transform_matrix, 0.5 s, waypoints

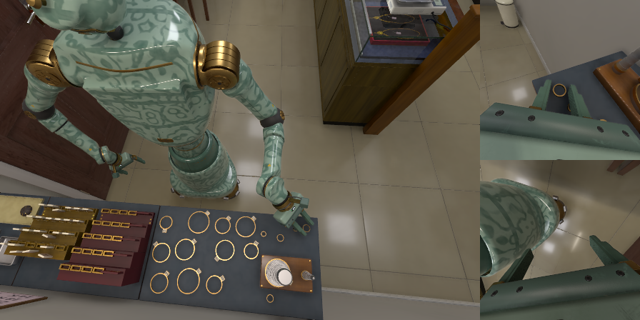R 127 -320 546, -10 23 -97, 48 -84 -25, 110. L 440 531 865, 49 64 -59, 80 -60 0, 34. Base. Camera 539 338 1650, -40 -6 -92, -6 100 -4
right matrix: 0.872 0.479 -0.098 0.127 0.488 -0.841 0.232 -0.320 0.029 -0.250 -0.968 0.546; gripper: 0.110
left matrix: 0.354 0.797 0.489 0.440 0.469 -0.604 0.644 0.531 0.809 0.001 -0.588 0.865; gripper: 0.034
base: 0.000 0.000 0.000

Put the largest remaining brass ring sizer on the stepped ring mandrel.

left matrix: 0.352 0.800 0.486 0.441 0.470 -0.600 0.647 0.531 0.809 0.001 -0.587 0.865; gripper: 0.022
